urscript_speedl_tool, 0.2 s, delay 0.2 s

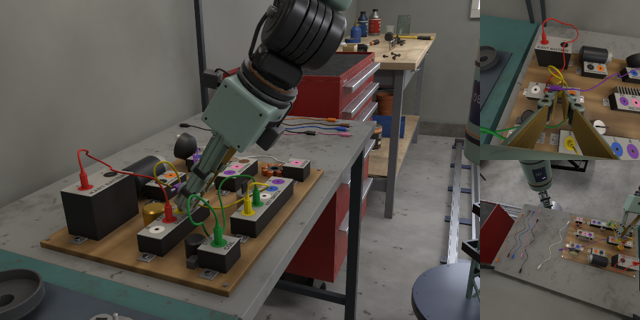R -100 319 699, -54 81 25, 43 1 90, 11. Base. Camera 397, -2 34 94, 100 5 0

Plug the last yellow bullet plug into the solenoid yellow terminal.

speedl(in_tool([0.002, -0.001, -0.006, 0.00, 0.00, 0.00]), a=5)
rq_move(255)
set_base([0.000, 0.000, 0.00])
